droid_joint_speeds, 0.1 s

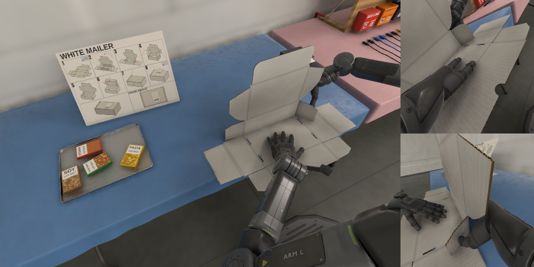R joints 52 31 -57 65 114 -61 -27, 502 -74 814, -45 53 -72, 69 72 11, 54, tips 13 11 124, 21 80 125, 4 80 125, -12 81 122, -27 78 109. L joints 14 43 -52 118 18 -43 30, 354 83 726, 8 -19 -98, -81 56 -18, 48, tips 68 -89 86, 35 -146 93, 6 -159 95, -23 -150 90, -49 -124 82. Torso joints 284. Base. Camera 68 515 1454, 59 -22 -77, -41 -91 -6

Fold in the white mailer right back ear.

[-0.26, 0.28, -0.10, 0.48, 0.18, 0.75, 0.68, 0.50, 0.000, 0.011, 0.010, 0.000, 0.000, 0.000, 0.000, -0.015, 0.000, 0.000, -0.016, 0.000, 0.000, 0.000, 0.000, 0.00, 0.00, 0.00, 0.00, 0.00, 0.00, 0.00, 0.48, 0.000, 0.000, 0.000, 0.000, 0.000, 0.000, -0.001, -0.013, -0.004, 0.000, 0.000, 0.000, 0.000, 0.000, 0.000, 0.000, 0.000, 0.000, 0.00]
